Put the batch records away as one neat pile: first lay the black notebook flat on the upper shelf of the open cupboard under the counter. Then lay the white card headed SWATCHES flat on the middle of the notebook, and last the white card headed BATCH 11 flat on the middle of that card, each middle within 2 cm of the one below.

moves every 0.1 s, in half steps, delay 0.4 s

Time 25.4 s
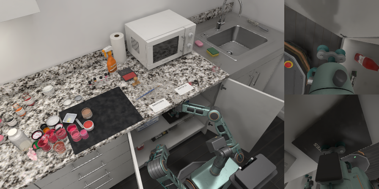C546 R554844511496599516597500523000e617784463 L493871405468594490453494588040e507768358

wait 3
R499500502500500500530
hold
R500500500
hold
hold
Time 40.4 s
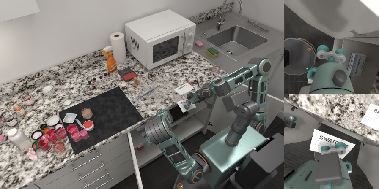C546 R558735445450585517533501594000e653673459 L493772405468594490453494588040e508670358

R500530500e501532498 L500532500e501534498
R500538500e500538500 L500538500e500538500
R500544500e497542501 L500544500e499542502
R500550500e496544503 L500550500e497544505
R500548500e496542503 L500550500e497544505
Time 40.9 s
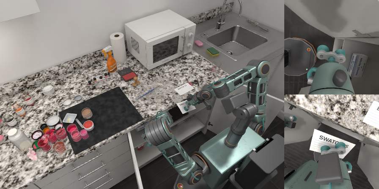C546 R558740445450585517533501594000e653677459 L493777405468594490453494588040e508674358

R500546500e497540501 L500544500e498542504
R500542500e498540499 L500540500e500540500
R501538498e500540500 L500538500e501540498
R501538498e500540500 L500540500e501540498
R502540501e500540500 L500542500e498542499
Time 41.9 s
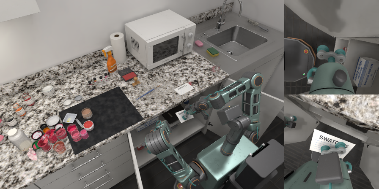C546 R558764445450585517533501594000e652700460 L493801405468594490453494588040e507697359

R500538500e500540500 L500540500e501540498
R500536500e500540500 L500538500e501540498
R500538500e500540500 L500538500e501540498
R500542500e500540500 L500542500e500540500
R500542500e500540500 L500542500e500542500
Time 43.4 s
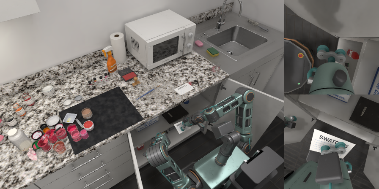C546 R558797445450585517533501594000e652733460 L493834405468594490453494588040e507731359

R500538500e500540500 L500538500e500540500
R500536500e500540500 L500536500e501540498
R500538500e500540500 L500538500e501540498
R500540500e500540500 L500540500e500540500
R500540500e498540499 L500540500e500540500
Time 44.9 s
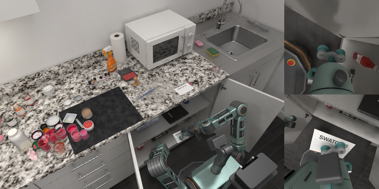C546 R558829445450585517533501594000e653766459 L493866405468594490453494588040e508763358

R503504526502502496500
R506510552504502495500
R508514577505502494500
R509516593506504492500
R507516601505504489500
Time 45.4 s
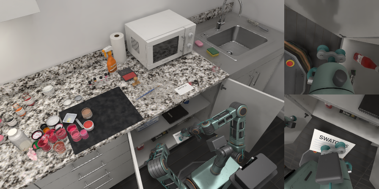C546 R558830445450585517533501594000e653768459 L493867405468594490453494588040e508765358

R507516603506504487500
R507516603504504486500e485516522
R505516602502504486500
R500516602499504484500
R497514600495502482500
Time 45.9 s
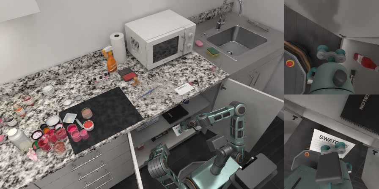C546 R560834466457588522536494593000e654771464 L493867405468594490453494588040e508765358

R489512592489502477500
R483510578483500474500
R480508561481500475500
R481506549481500480500
R484506534484500483500
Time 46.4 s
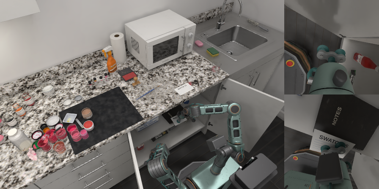C546 R560838495471593522537490593000e647775469 L493867405468594490453494588040e508765358

R486506524488500488500
hold
R498500504
hold
hold
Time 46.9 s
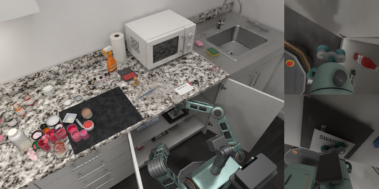C546 R556840511492600504535499594000e620780465 L493867405468594490453494588040e508765358

hold
hold
hold
R500502500
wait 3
R500500504
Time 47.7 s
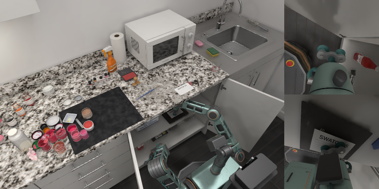C546 R555841513494600502535500594000e615782464 L493867405468594490453494588040e508765358

R498502508500498500500
R498506508
R499508506
R498508504
R500510500
R500512500
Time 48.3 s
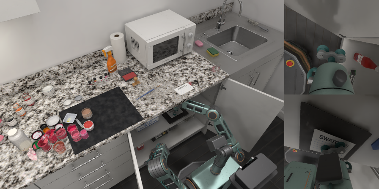C546 R555841513494600502535500594000e615783464 L493867405468594490453494588040e508765358

R500510500
R500510500
R500510500
R500500500
hold
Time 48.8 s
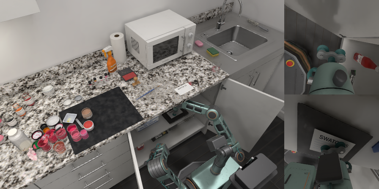C546 R555844514494600502535500594000e615784466 L493867405468594490453494588040e508765358

hold
hold
hold
hold
R500500500500500500530
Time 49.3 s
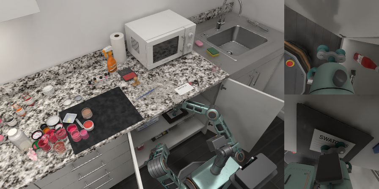C546 R555844514494600502534500594000e615784466 L493867405468594490453494588040e508765358

hold
hold
hold
R501498498
R503486495504500502500
R507478490508502506500
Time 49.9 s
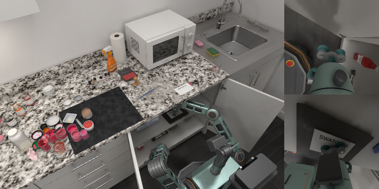C546 R555844514494600502534500594040e615784466 L493867405468594490453494588040e508765358

R514484480517506515500
R518494471523508522500
R523494460523510526500
R528488449522512528500
R537470436516514527500
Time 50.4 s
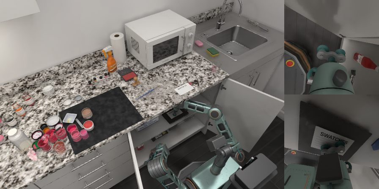C546 R556841512491599507536497593040e618781466 L493867405468594490453494588040e508765358

R545454424510514525500
R547444420506514520500
R547440420503514517500
R546440422499512515500e568484468
R545438424496512514500e561492474
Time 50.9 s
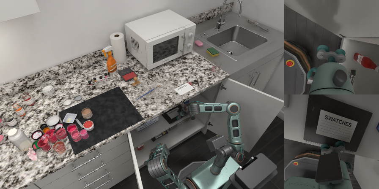C546 R564836498469591528548489587040e648776470 L493867405468594490453494588040e508765358

R542442431495510511500e548498483
R536446438496508509500e539498483
R529458452495508506500
R521470466496506505500
R509484482
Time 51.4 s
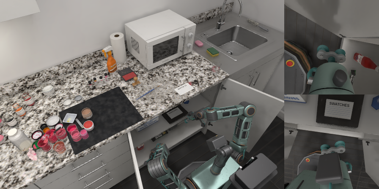C546 R576819477458584535560497580040e669771461 L493867405468594490453494588040e508765358

R503496495
hold
hold
hold
R500494500 L500494500
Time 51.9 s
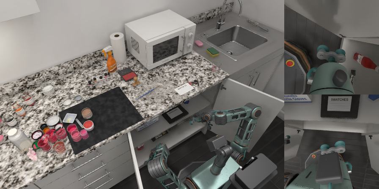C546 R582811467455582535564502577040e677770457 L493867405468594490453494588040e508765358

R500486500e499486502 L500484500e500486500
R500476500e498474504 L500476500e498474504
R500468500e499464502 L500468500e498464504
R500460500e500460500 L500460500e500460500
R500450500e499456497 L500452500e502456496
R500448500e500456496 L500448500e505456494
R500454500e499458497 L500454500e502458496
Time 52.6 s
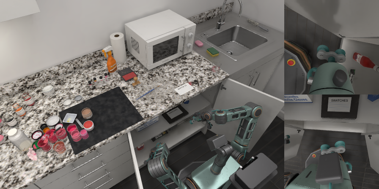C546 R582808468455582535564502577040e677767457 L493864405468594490453494588040e508762358

R500460500e500460500 L500460500e500460500
R500462500e500460500 L500462500e500460500
R500460500e500460500 L500458500e500460500
R500460500e500460500 L500460500e499460502
R500460500e500460500 L500460500e500460500
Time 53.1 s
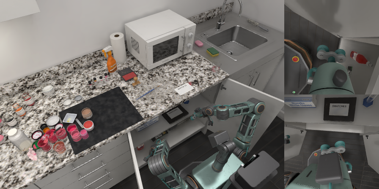C546 R582795468455582535564502577040e677755456 L493851405468594490453493588040e509750356

R500460500e500460500 L500462500e500460500
R500458500e500460500 L500460500e500460500
R500460500e500460500 L500460500e500460500
R500464500e499460502 L500462500e499460502
R500462500e500460500 L500460500e499460502
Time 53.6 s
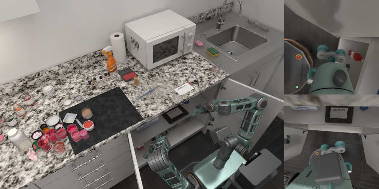C546 R582785468455583535564502577040e677744456 L493841405468594490453494588040e509739356

R500458500e500460500 L500458500e500460500
R501456498e500460500 L500458500e501460498
R500462500e500460500 L500462500e499460502
R500462500e500460500 L500462500e499460502
R500462500e500460500 L500462500e499460502
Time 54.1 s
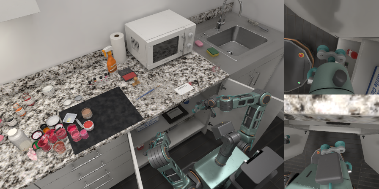C546 R582773468455583535564502577040e677733456 L493829405468594490453494588040e509728357

R500458500e500460500 L500458500e500460500
R500458500e500460500 L500458500e501458498
R500460500e500460500 L500460500e500460500
R500462500e500460500 L501462498e499460502
R500468500e500462504 L500468500e496462505
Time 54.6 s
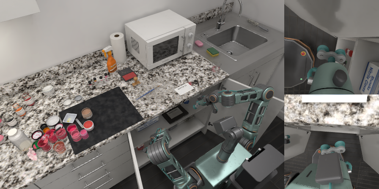C546 R582763468455582535564502577040e677722456 L493819405468594490453494588040e509717357

R500476500e499468506 L500476500e494468508
R500486500e501480503 L500486500e497480505
hold
hold
hold
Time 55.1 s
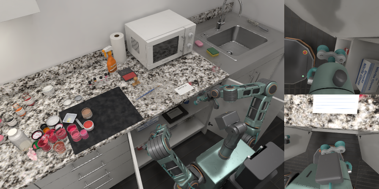C546 R582751468455582535564502577040e677711457 L493808405468594490453494588040e508706357

hold
R490482517497506501500
R477466535493512501500
R457466557490518502500
R446472576489524504500
R444482582488526506500
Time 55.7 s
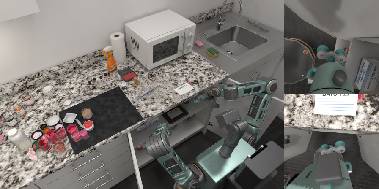C546 R582750468455582535564502577040e677708457 L493806405468594490453494588040e508703358

R449492575490524506500
R460504561495520506500
R471510542498514504500
R485506522499506502500e481508513
hold
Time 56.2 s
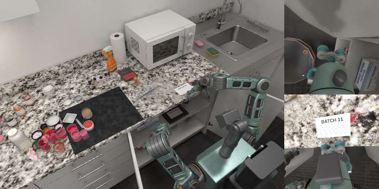C546 R572743482459585534575509566040e662706457 L493806405468594490453494588040e508703358

hold
hold
hold
hold
R500502500495500496460
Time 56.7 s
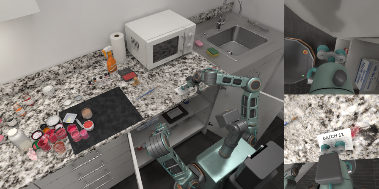C546 R564743494461585535582515555040e654707460 L493806405468594490453494588040e508703358

R501506503487500485500
R498510504483500476500e446484470
R498510504481500475500e436482457
R501508503481500475500e431486454
R502508505481500475500e423492452
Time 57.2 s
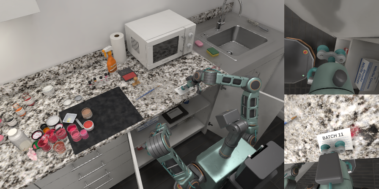C546 R564744494463587533582514555040e653707460 L493806405468594490453494588040e508703358

R500510504481498475500e415498451
R498510504481498475500e406508451
R499508502486500482500e423510466
R500508500494500490500
R502512501499500497500
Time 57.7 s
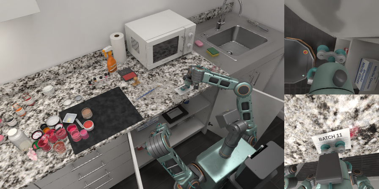C546 R564747495485598516584504553000e635703450 L493806405468594490453494588040e508703358

R502512501
R500512500
R500512500
R500500500
hold
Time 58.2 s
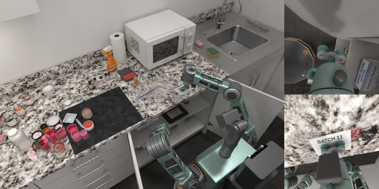C546 R564749495496600507584500554000e621705443 L493806405468594490453494588040e508703358

hold
hold
hold
hold
R503480493506500507500
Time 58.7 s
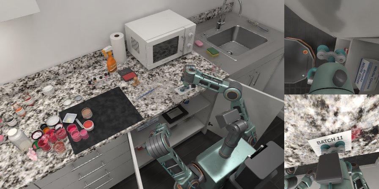C546 R564750496496600507584500554000e622705444 L493806405468594490453494588040e508703358

R507458486509500513500
R515450467515500520500
R520454449517500526500
R525466432516498527500e631482513
R529480421515498529500
R530494414511498527500
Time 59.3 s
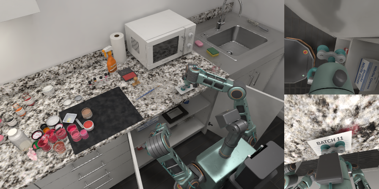C546 R565744493489599512584503554000e626703443 L493806405468594490453494588040e508703358

R532506413509498524500
R529520421504498515500e568520521
R525530432498500508500e539522530
R519534451495500502500e518520533
R512530466e506514525
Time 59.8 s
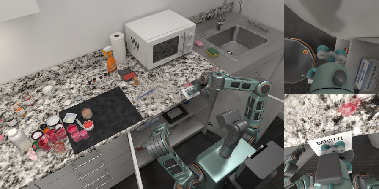C546 R572738473464590526581516556000e660700447 L493806405468594490453494588040e508703358

R507518481496498498500
hold
hold
hold
R500502500 L500502500
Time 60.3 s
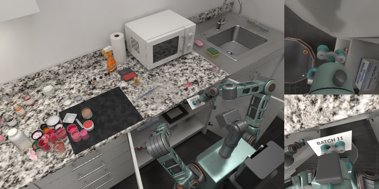C546 R578745458459587526580521556000e671705454 L493806405468594490453494588040e508703358

R500510500e498508499 L500510500e500508500
R500520500e499518497 L500520500e500520500
R499528502e499530497 L500528500e501530498
R500536500e500538500 L500536500e501538498
R500546500e499542502 L500544500e499542502
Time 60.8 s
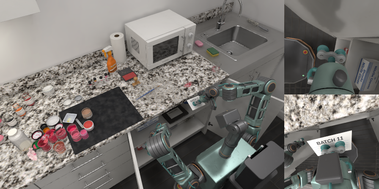C546 R578746458459588525580521557000e671705454 L493806405468594490453494588040e508703358

R500552500e500544504 L500552500e494544508
R500546500e501542503 L500548500e497542505
R500544500e499542502 L500544500e499542502
R500542500e500542500 L500540500e500542500
R500542500e500542500 L500542500e500542500
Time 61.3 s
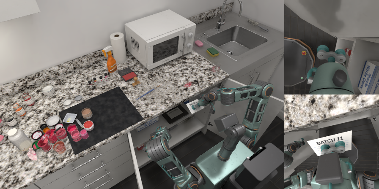C546 R578756458459588525580521557000e671714454 L493816405468594490453494588040e508712358

R500538500e501540498 L500538500e501540498
R502538501e500540500 L500540500e500540500
R500538500e500540500 L500538500e501540498
R500540500e498540499 L500540500e501540498
R500538500e498540499 L500538500e501540498
